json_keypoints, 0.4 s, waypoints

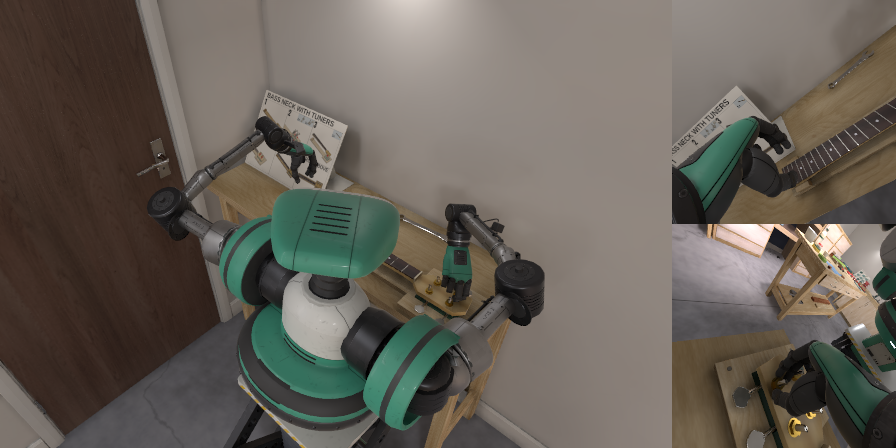R 469 -79 922, 0 2 -100, -78 -62 -1, 17, tips 15 31 124, 23 63 125, 6 63 125, -10 40 66, -22 39 59. L 417 463 1080, -1 0 -100, -100 1 1, 33, tips 15 -23 124, 23 -71 125, 6 -71 125, -10 -40 66, -21 -39 60. Base. Camera -370 -400 1890, 56 51 -65, 68 -73 0
{"right": {"points": [469.9, -81.5, 1041.5, 483.9, -68.0, 921.7, 455.0, -91.0, 921.4], "thumb": [14.9, 30.9, 124.3], "index": [23.4, 62.9, 125.1], "middle": [5.9, 62.9, 125.2], "ring": [-9.7, 40.4, 66.0], "little": [-21.6, 38.7, 59.2]}, "left": {"points": [418.2, 463.1, 1199.9, 390.4, 463.5, 1080.2, 443.6, 463.1, 1079.7], "thumb": [14.7, -22.6, 124.4], "index": [23.5, -71.1, 125.4], "middle": [6.0, -70.6, 125.2], "ring": [-9.6, -40.4, 66.4], "little": [-21.4, -39.4, 59.8]}, "base": [0.0, 0.0, 0.000]}

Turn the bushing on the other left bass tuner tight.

{"right": {"points": [470.4, -81.6, 1039.6, 478.2, -73.9, 919.7, 462.6, -86.3, 919.5], "thumb": [15.5, 40.3, 122.0], "index": [23.4, 57.4, 124.2], "middle": [5.9, 55.6, 123.7], "ring": [-9.7, 40.4, 65.1], "little": [-21.4, 38.7, 59.2]}, "left": {"points": [418.6, 463.0, 1200.0, 390.7, 463.4, 1080.3, 444.0, 463.0, 1079.8], "thumb": [14.6, -22.4, 124.3], "index": [23.8, -71.2, 124.9], "middle": [5.9, -70.7, 125.2], "ring": [-9.6, -40.4, 66.5], "little": [-21.1, -39.5, 59.6]}, "base": [0.0, -0.1, 0.000]}
